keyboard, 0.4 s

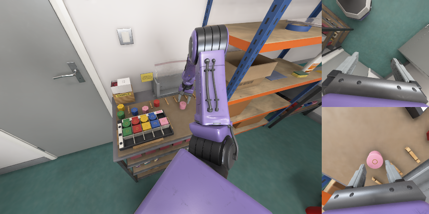R 169 539 578, 0 100 0, -95 0 33, 56. L -548 279 -149, 0 100 0, -64 0 -77, 94. Base. Head -50 47. Camera 1379, 0 73 69, 100 0 0

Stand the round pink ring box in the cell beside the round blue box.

R> a1 f17 s1
